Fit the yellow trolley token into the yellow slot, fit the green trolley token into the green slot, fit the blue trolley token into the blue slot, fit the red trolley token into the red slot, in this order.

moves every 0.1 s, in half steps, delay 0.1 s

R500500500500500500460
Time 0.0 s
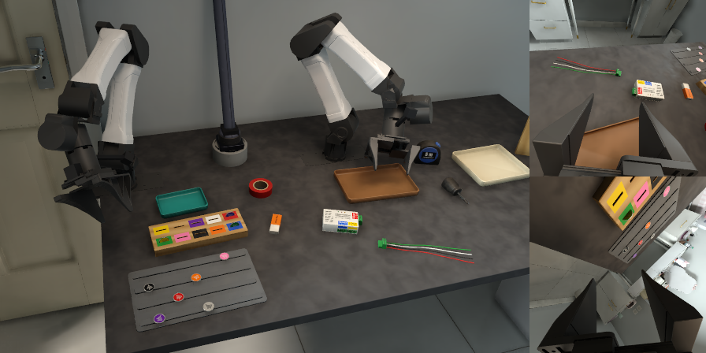C537 R430685456537569438586450495075 L587686500486560421402502519075

R502500501501494504460
R507502504501484510460
R517504508501468518469
R526502509499452527500
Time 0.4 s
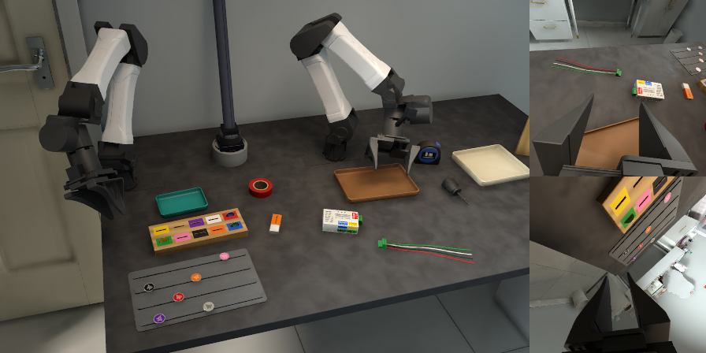C537 R431686457538571441588453501020 L587686500486560421402502519075

R529504513499442532500
R529504515497438534500
R532506516499436532500
R531506514498434530500
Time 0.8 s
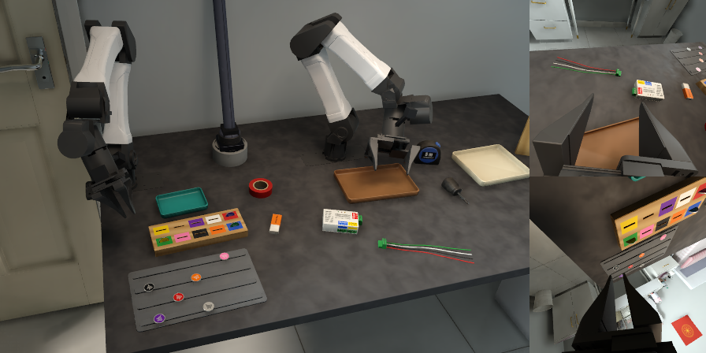C537 R437687459544579456588472537018 L587686500486560421402502519075

R531508514496432530500
R532508516496432528500
R532506516495432526500
R529506515494432524500
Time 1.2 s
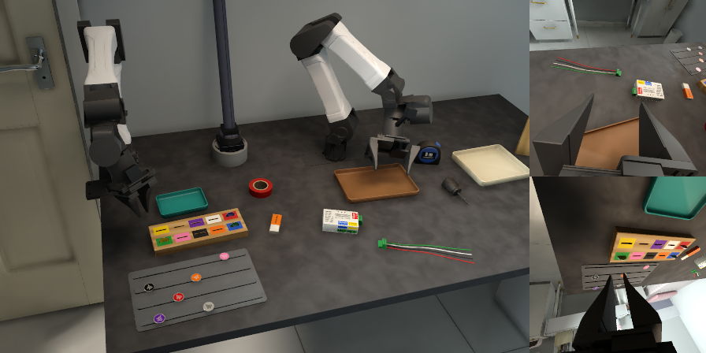C537 R444689463545586475566487574018 L587686500486560421402502519075

R529506513494430524500
R526508511496430524500
R522508511496430522500
R517508510497430519500
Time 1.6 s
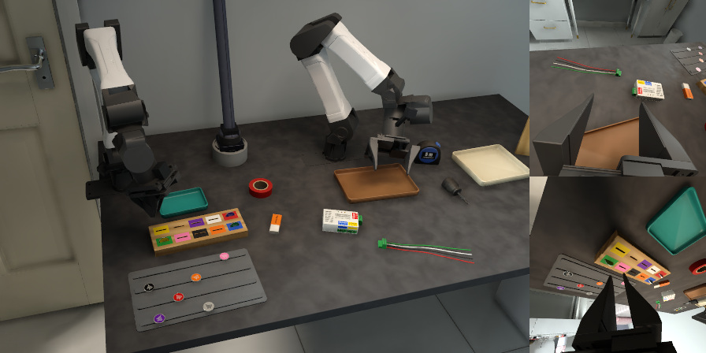C537 R450691465539592492527497596018 L587686500486560421402502519075

R515510508497430518500
R514512504496430516500
R511512503497440513500
R506510500499456511500
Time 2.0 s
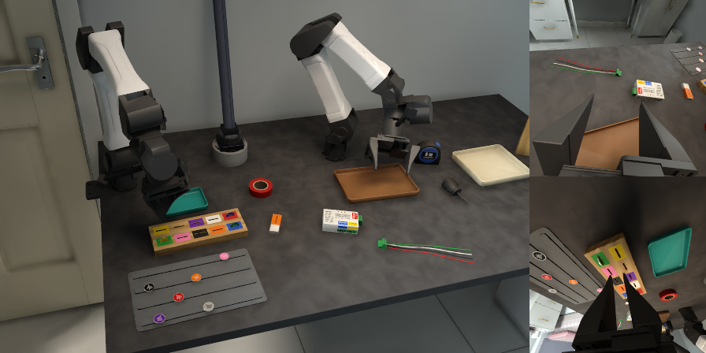C537 R453694467530595506480500598018 L587686500486560421402502519075

R501506498498474507500
R499502498
hold
hold
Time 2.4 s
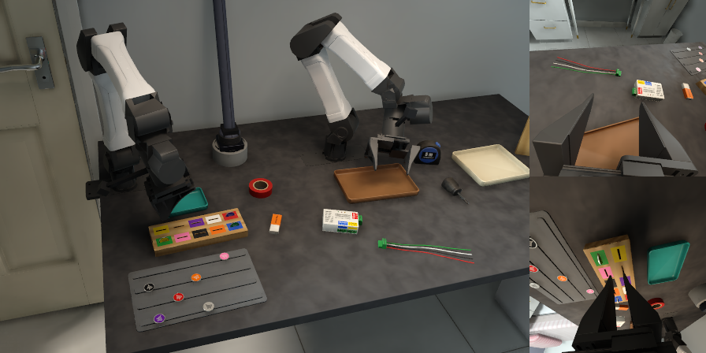C537 R454695467527596509466500594018 L587686500486560421402501519075

hold
R498500499
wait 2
R498508492500498500500
R500516484498498499500
R503524472495498495500
R502530464494498493500
R503532466496498495500
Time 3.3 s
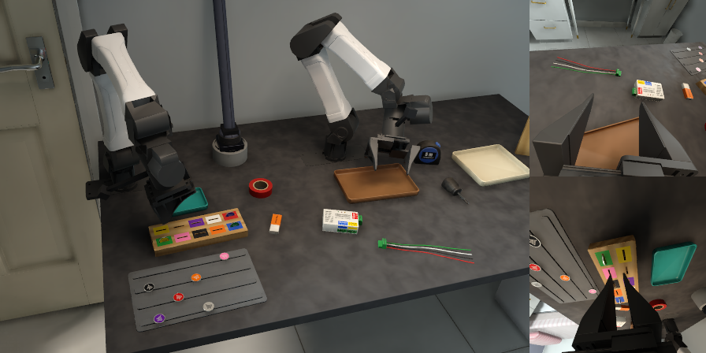C537 R454696464528596507466503594018 L587686500486560421402502519075

R505532474496498495500
R504526486
R501520496
hold
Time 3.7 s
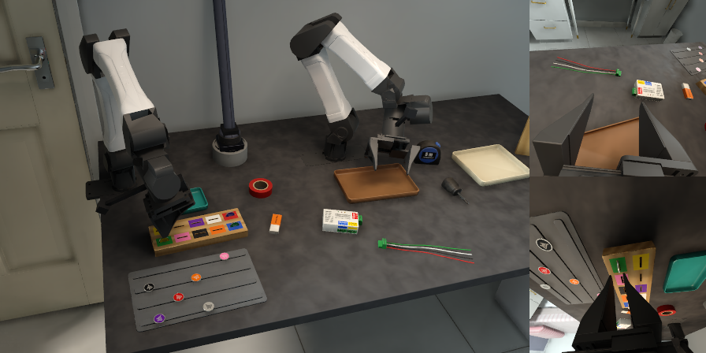C537 R454701459531595504465507594018 L587686500486560421402501519075

hold
R501510502
hold
hold
hold
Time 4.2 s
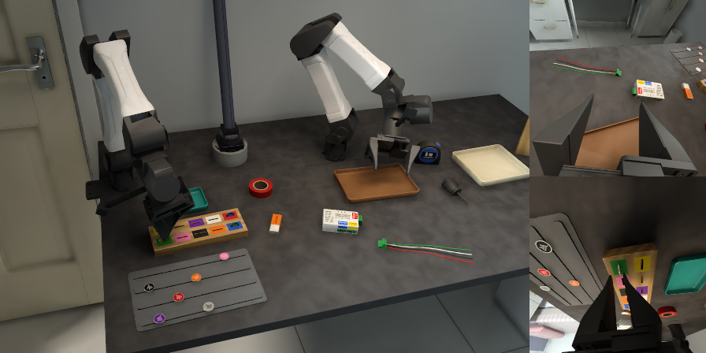C537 R454702459531595504465507594018 L587686500486560421402502519075

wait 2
R502512499504500499500
R502516499504502501500
R501520502505502503500
R501520502507502502500
R499518502507502502500
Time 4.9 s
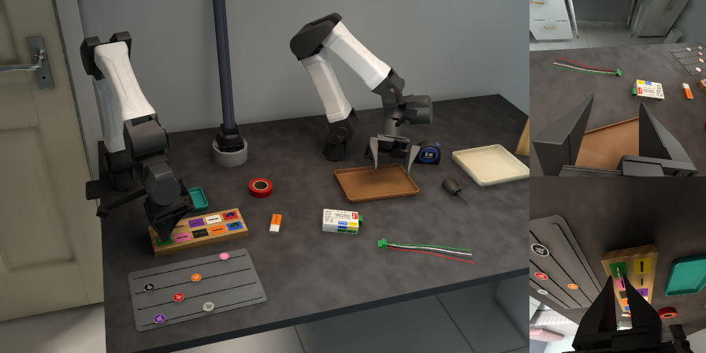C537 R454703459530595506466505594018 L587686500486560421402502519075

R501516502
hold
hold
hold
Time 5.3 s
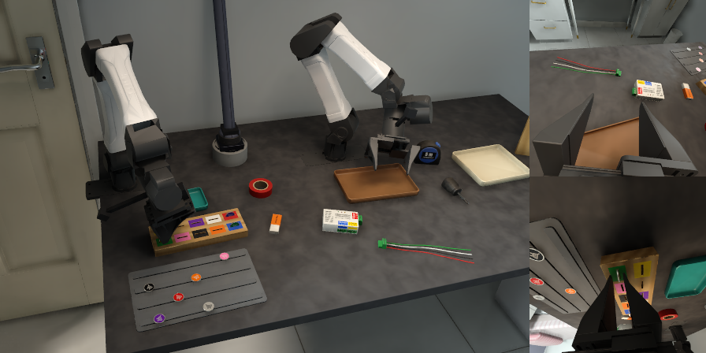C537 R454705459529595508466503594018 L587686500486560421402502519075

R499508502502502501482
hold
hold
R500506500
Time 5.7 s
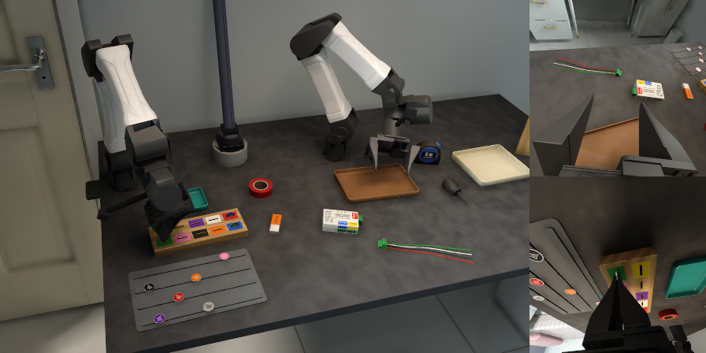C537 R454705459528596508466502594002 L587686500486560421402501519075

hold
hold
hold
R500482500500500500500
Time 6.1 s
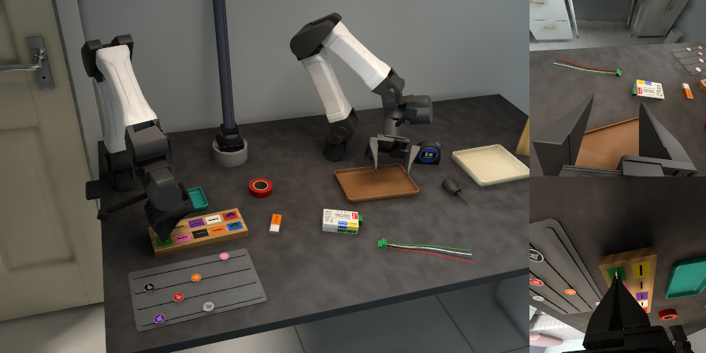C537 R454705459528596508466502594001 L587686500486560421402502519075

R501464502499500498500
R494462514498500501500
R491474527
R488486537494500500500
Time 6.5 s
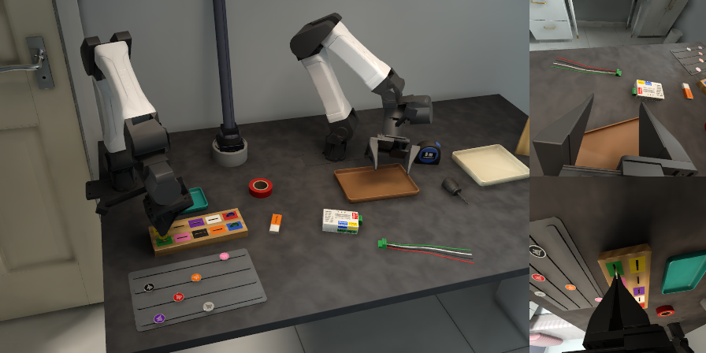C537 R453701461528596508466502594001 L587686500486560421402501519075

R487498543494500500500
R488508537
R493510519
R496508507496502499500
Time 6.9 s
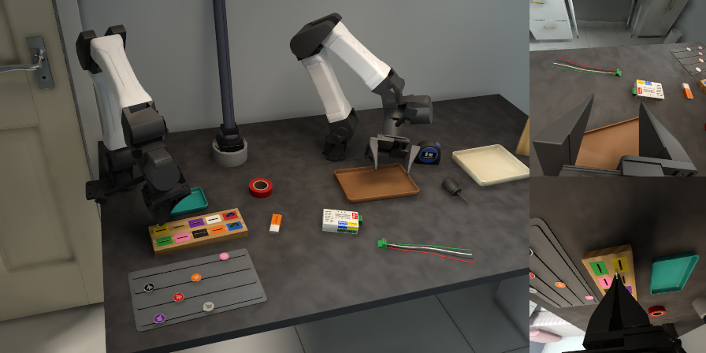C537 R452701468529596506465504594001 L587686500486560421402502519075

hold
hold
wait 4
R499504498499498502500
R500508500501496502500
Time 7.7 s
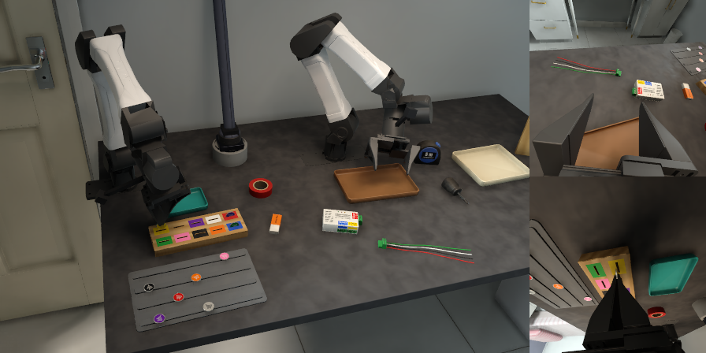C537 R451702468529595505466505594001 L587686500486560421402501519075

R498512501503496503500
R498514501504498505500
R498516499504502505500
R499516496503504503500
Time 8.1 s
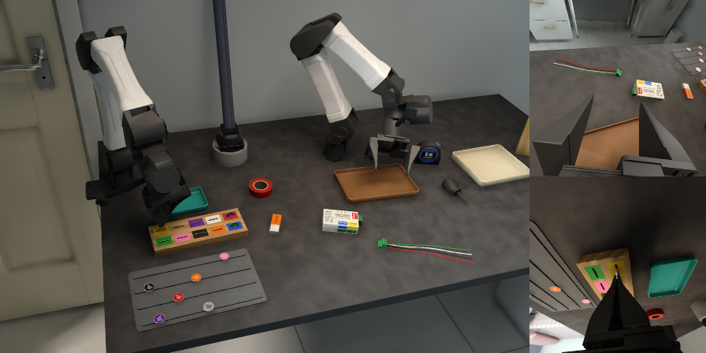C537 R451703469528596508464503593001 L587686500486560421402502519075

R501516496503504503500
R499518496504502505500
hold
hold
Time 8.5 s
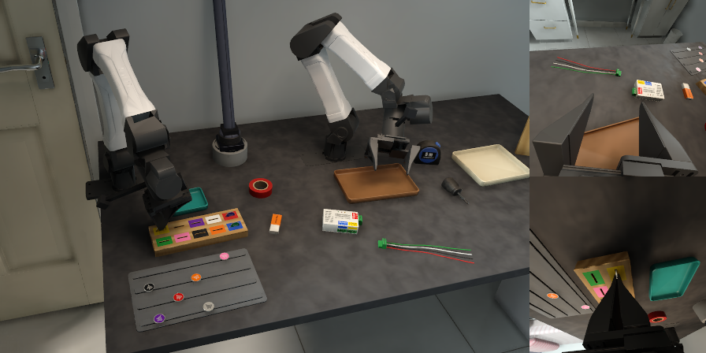C537 R451705468526596509466500594001 L587686500486560421402501519075

R501506498500500500517
R499504498
hold
hold
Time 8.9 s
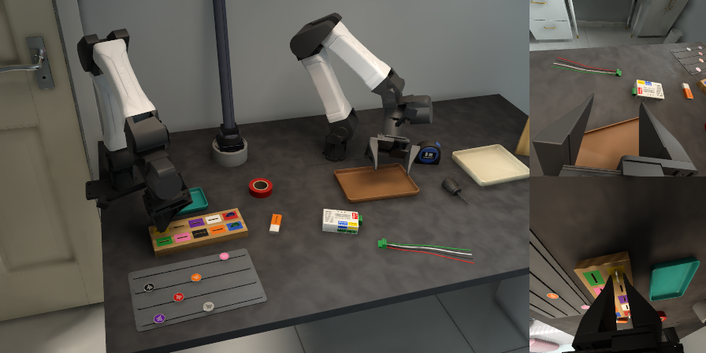C537 R451705468526596510466500594018 L587686500486560421402501519075

hold
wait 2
R499482498
R502464499498500499500
R517462501499500498500
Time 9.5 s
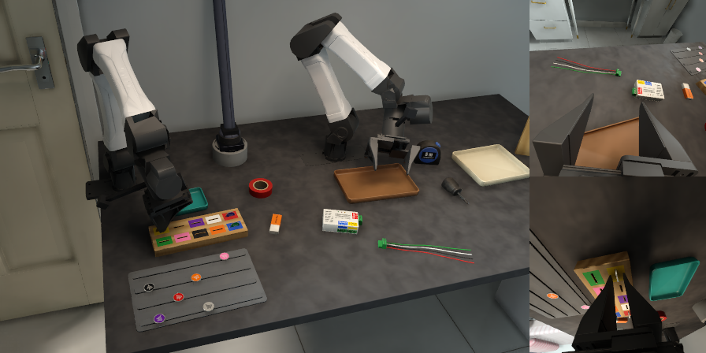C537 R451705469526596510466499594018 L587686500486560421402501519075

R535470500499500496500
R569476501498500494500
R594482502498500492500
R609490503498500492500
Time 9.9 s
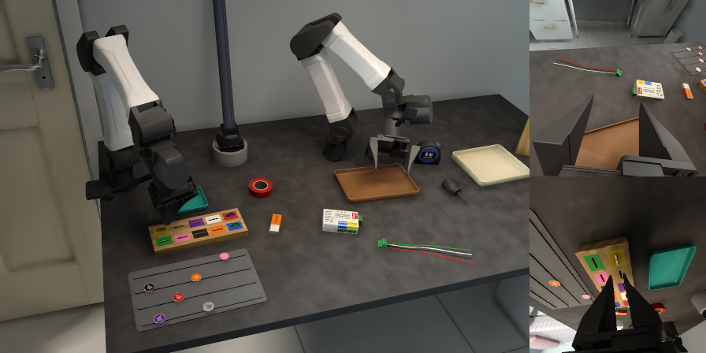C537 R457699469527596510465501594018 L587686500486560421402501519075

R616496505496500493500
R621500508496502493500
R619502508498502492500
R605508506498500494500
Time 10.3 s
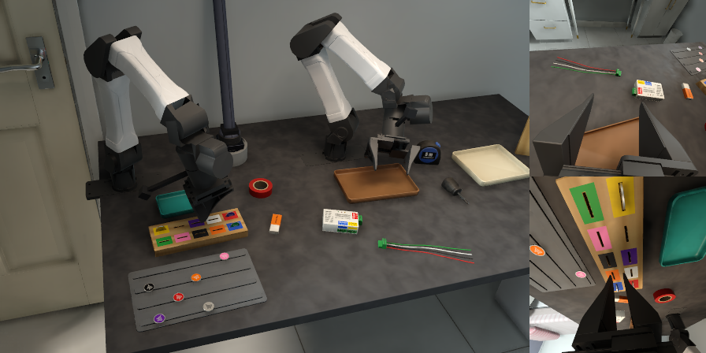C537 R478698471531595508465503594018 L587686500486560421402502519075

R582514504496500495500
R549520505498500499500
R522524504501502502500
R508518500
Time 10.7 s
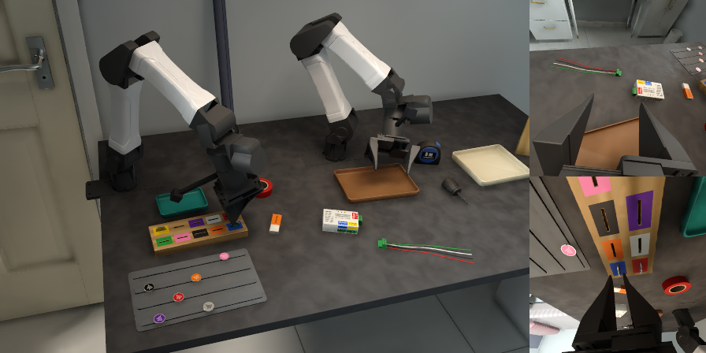C537 R493701473534594508465504594018 L587686500486560421402502519075

R507508496
hold
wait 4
R506508500500500500500
R509512502504500499500
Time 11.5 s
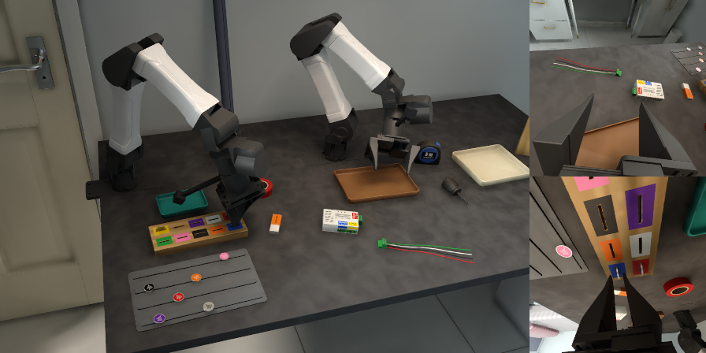C537 R494703474534594509465503594018 L587686500486560421402501519075

R509514502
R507516502502500501500
R504512501502500501500
R502512501
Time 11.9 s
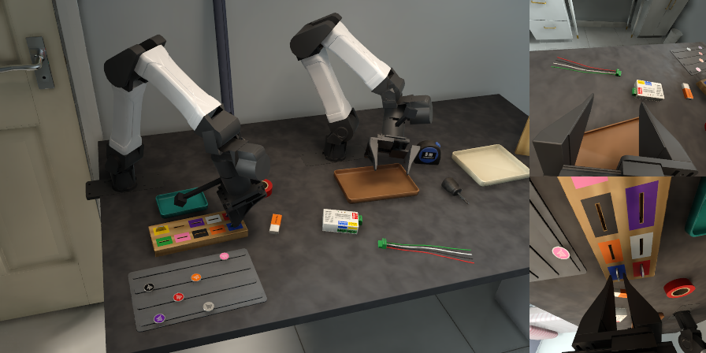C537 R494704474533594511465502594018 L587686500486560421402501519075

hold
R505508503502500499482
hold
hold
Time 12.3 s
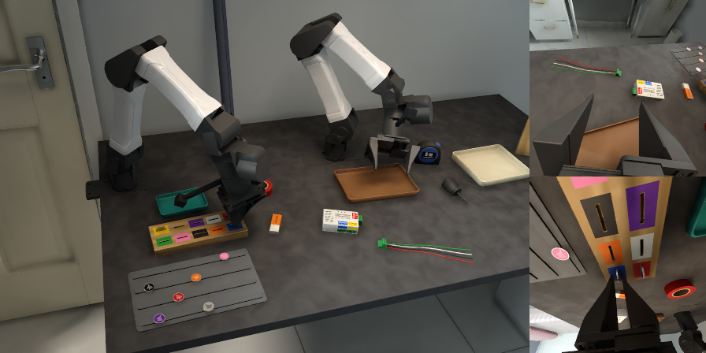C537 R494705474533594511465502594004 L587686500486560421402501519075

hold
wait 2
R504482499499500498500
R499460498
R487458497
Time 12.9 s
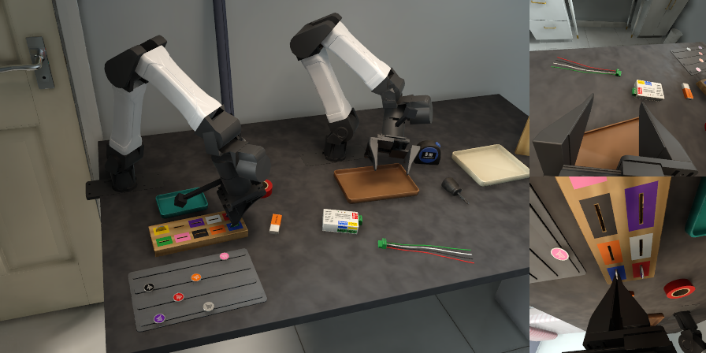C537 R494704474533594511465501594001 L587686500486560421402501519075

R469468494499498498500
R444474485498500499500
R421480477498500501500
R404488475
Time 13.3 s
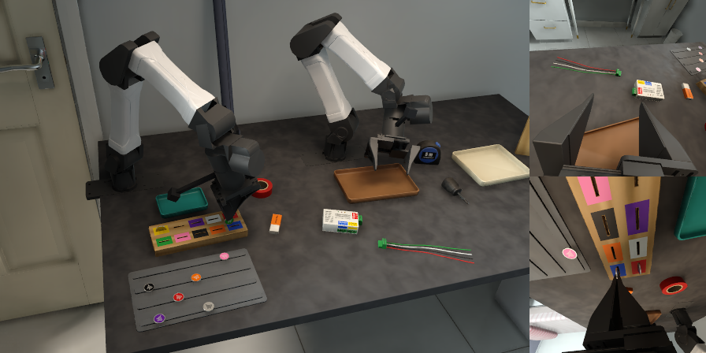C537 R489699472533594510465502594001 L587686500486560421402502519075

R397496473501498502500
R392500472499498502500
R399502474
R411506477501500502500
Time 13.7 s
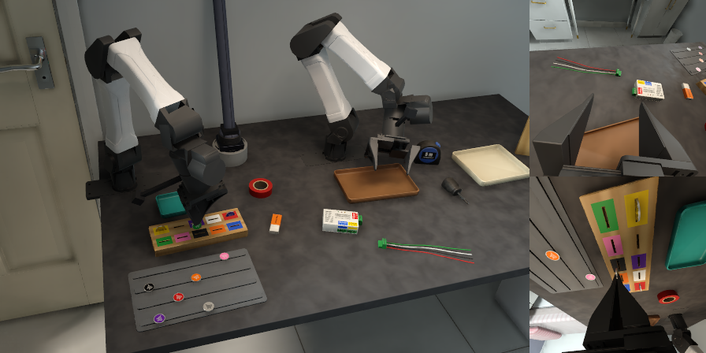C537 R470698465531595508465504594001 L587686500486560421402501519075

R427510483501500502500
R451514487500498500500
R475514493498498499500
R493508496
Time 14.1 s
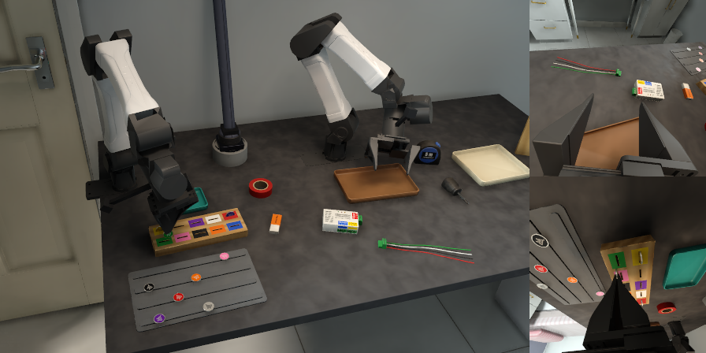C537 R456700459529595507465504594001 L587686500486560421402501519075

hold
R500500500
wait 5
R501504502502502499500
R499510502504504501500
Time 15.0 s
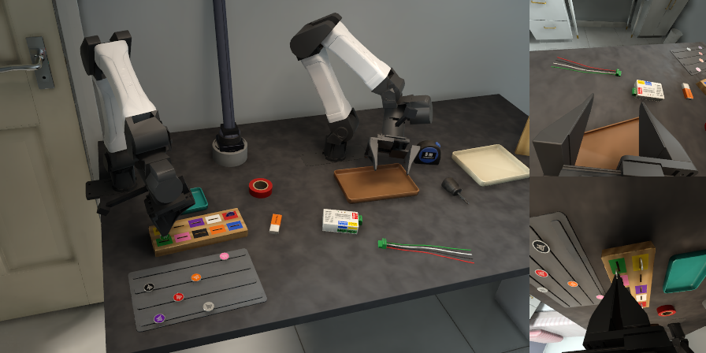C537 R455701459529595506465504594001 L587686500486560421402501519075

R499514504507504502500
R499516504
R498516499503500503500
R496516495501496504500
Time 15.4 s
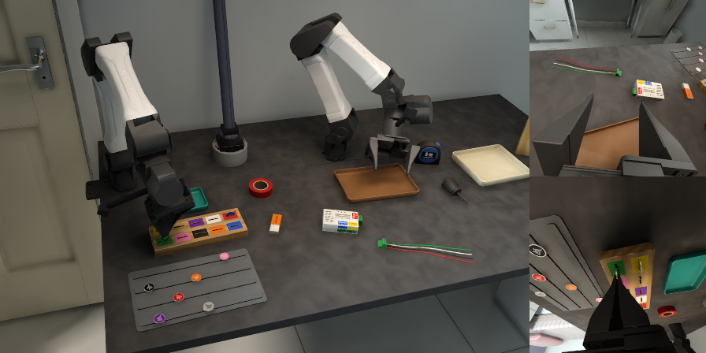C537 R454703459528596508466502594001 L587686500486560421402501519075

R496520495504496505500
R497526497
hold
hold
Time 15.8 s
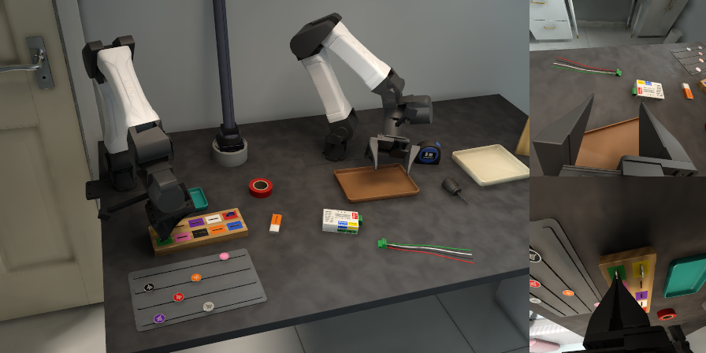C537 R454705459526596511465499594001 L587686500486560421402501519075

R499504496500500500517
R499502496
hold
hold
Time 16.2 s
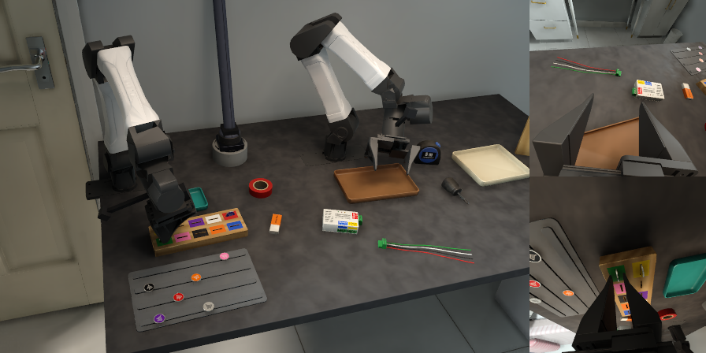C537 R454705460526596511465499594018 L587686500486560421402501519075

R501502496
hold
hold
hold
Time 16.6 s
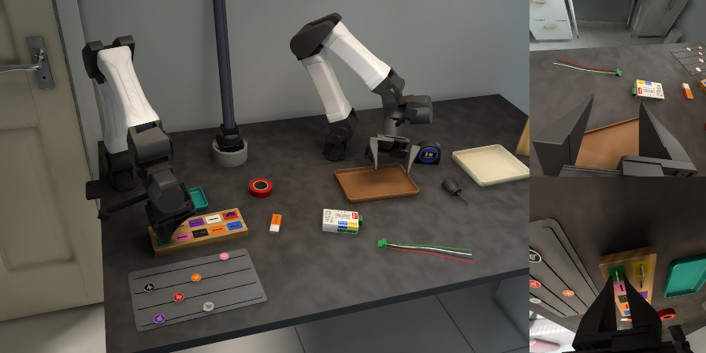C537 R454705460526596511465499594018 L587686500486560421402501519075

R499480496498500501500
R501462498498500499500
R514456504497500497500
R533462514496500495500
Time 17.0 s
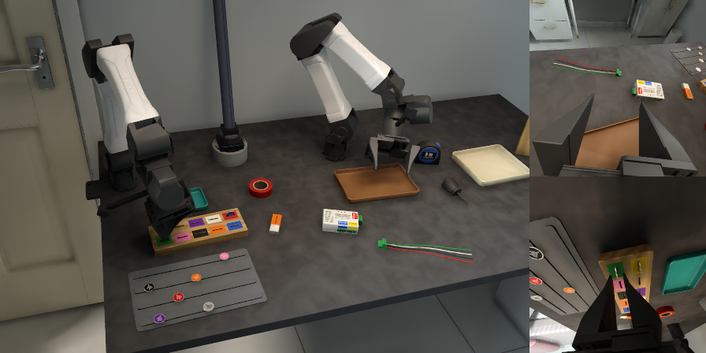C537 R454702460526596511465498594018 L587686500486560421402501519075

R561468526495500491500
R586472538495500489500
R599482549495500489500
R605492554
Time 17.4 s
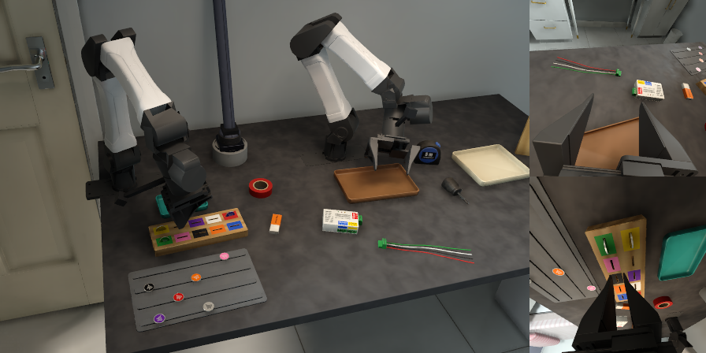C537 R466698466529595510465501594018 L587686500486560421402501519075

R605494556496502493500
R603496554496502493500
R590504545
R571514538496500495500
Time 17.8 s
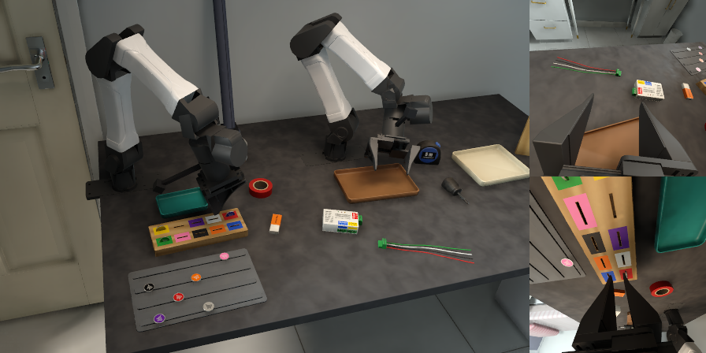C537 R485698478534594509465504594018 L587686500486560421402502519075

R543522525499500498500
R516524514
R500524508
hold
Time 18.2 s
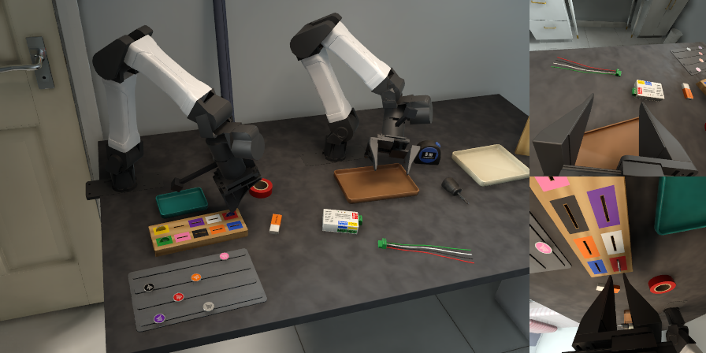C537 R492700483536593509465505593018 L587686500486560421402501519075

hold
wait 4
R500512500
R502514499501502504500
R500520500502502506500
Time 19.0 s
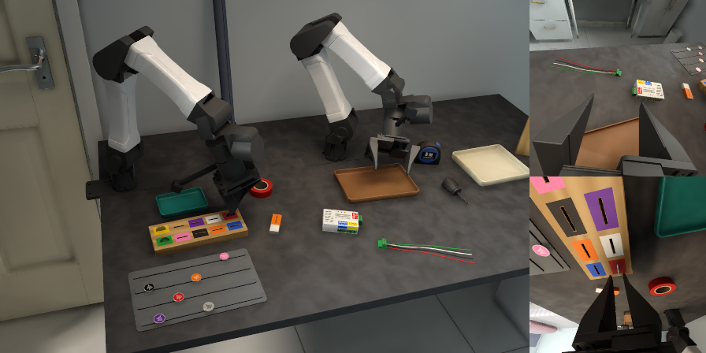C537 R492701483535593509465504594018 L587686500486560421402501519075

R500522500502502506500
R499516498501502504500
R499514498501502504500
hold
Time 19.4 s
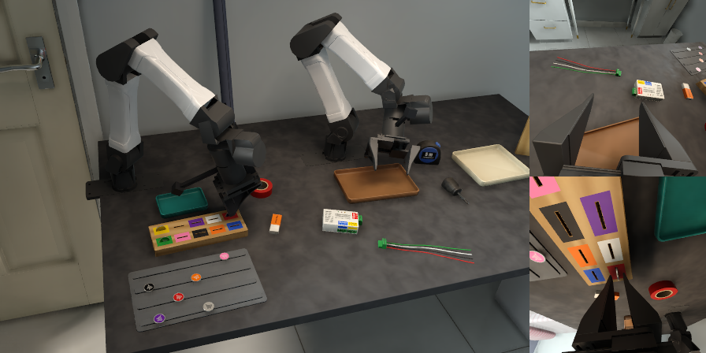C537 R492704483533594511465502594018 L587686500486560421402501519075

hold
hold
R501506498501502502482
hold
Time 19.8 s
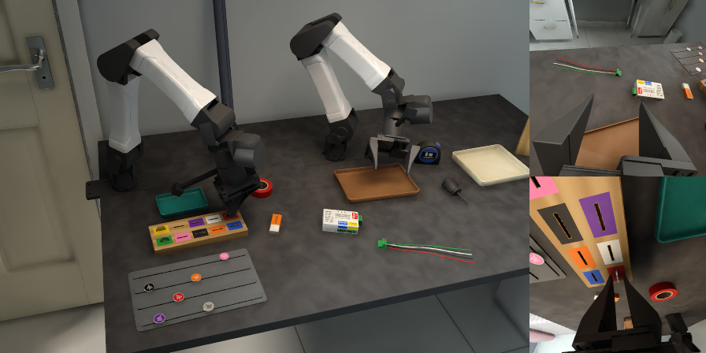C537 R491705483532594511465501594017 L587686500486560421402501519075

hold
hold
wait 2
R501480498498502499500
R500460494
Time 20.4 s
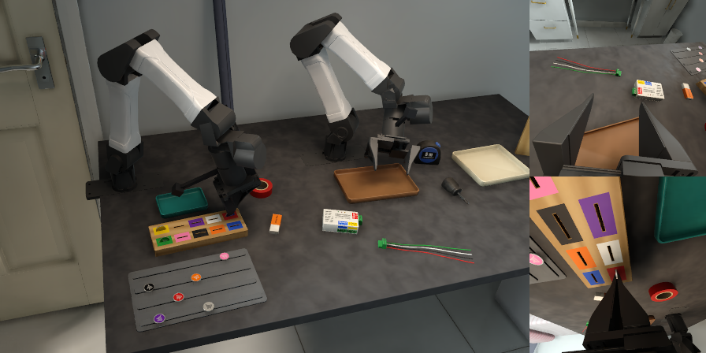C537 R491705484532594511465501594001 L587686500486560421402501519075

R504460484499500498500
R510474476501498498500
R516486460
R519498451499500498500
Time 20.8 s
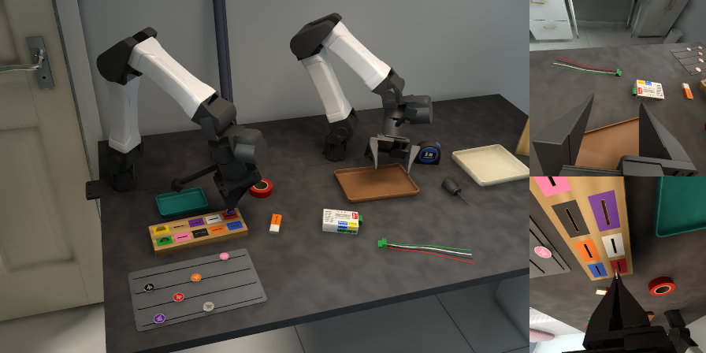C537 R492700481532594511465501594001 L587686500486560421402501519075

R518510460499500498500
R512518478
hold
R510504493499498496500
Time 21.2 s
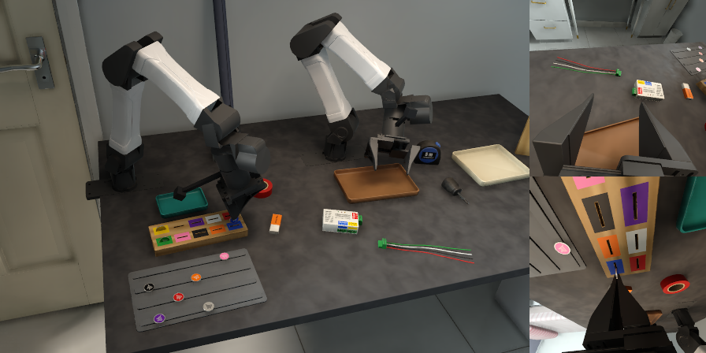C537 R494701474533594510465502594001 L587686500486560421402501519075

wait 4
R507500496
hold
hold
R504504499502500499500
R502508499502502501500
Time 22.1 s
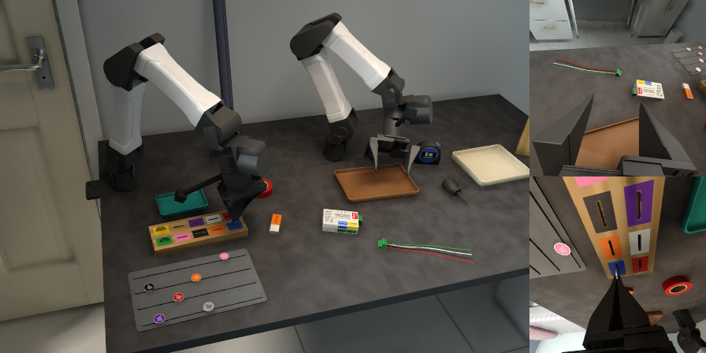C537 R494702474533594510465502594001 L587686500486560421402501519075

R502510499
R502510499502502501500
R503512497502500501500
R505516496502498501500
